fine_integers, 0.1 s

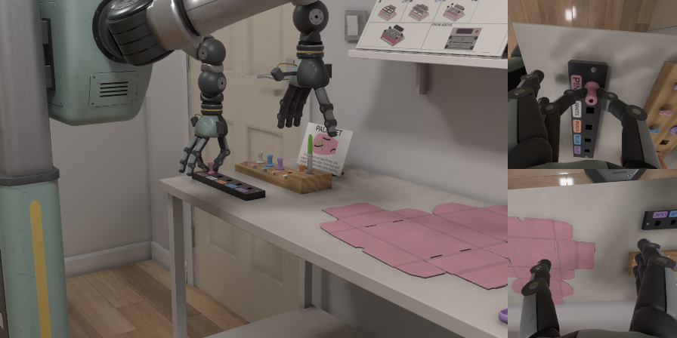R 461 -225 208, 0 0 -100, -1 100 0, 126, tips 0 -75 145, 23 74 147, 0 74 147, -23 74 147. L 451 189 36, -4 0 -100, 100 -2 -4, 8, tips 0 13 144, 23 -77 145, 0 -13 145, -23 -77 145. Base. Camera -446 -1340 448, 55 80 -23, 83 -56 -1
46143,-22508,20816,-88,31405,17,12610,0,-7534,14508,2303,7371,14671,0,7370,14671,-2303,7370,14671,45113,18937,3650,-22223,-21804,399,845,0,1285,14371,2303,-7741,14494,0,-1329,14459,-2303,-7740,14494,0,0,0

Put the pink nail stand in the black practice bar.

46331,-22479,20792,-83,31420,10,12610,0,-7528,14510,2303,7360,14675,0,7360,14675,-2303,7360,14675,45061,18982,3506,-22226,-21815,405,0,0,-188,13786,2303,-7753,14485,0,1109,13458,-2303,-7753,14485,0,-20,-3
